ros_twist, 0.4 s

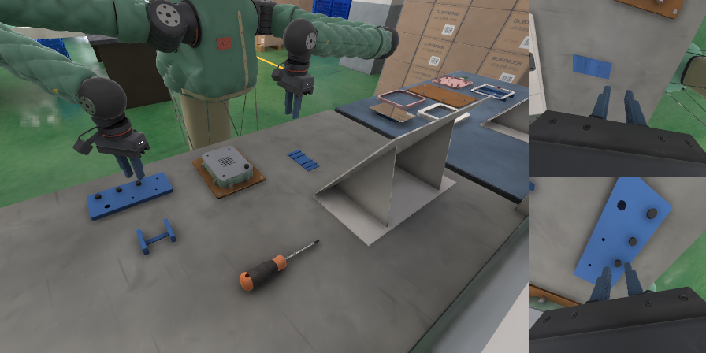R 440 -578 52, 0 0 -100, -82 -57 0, 24. L 588 -115 142, 0 0 -100, -99 17 0, 26. Camera 1042 -678 473, -54 54 -64, 69 72 3

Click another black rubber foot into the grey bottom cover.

right_twist: {linear: {x: 0.000, y: 0.000, z: -0.043}, angular: {x: 0.00, y: 0.00, z: 0.00}}
right_gripper: {position: 0.024}
left_twist: {linear: {x: 0.000, y: 0.001, z: 0.000}, angular: {x: 0.00, y: 0.00, z: 0.00}}
left_gripper: {position: 0.026}
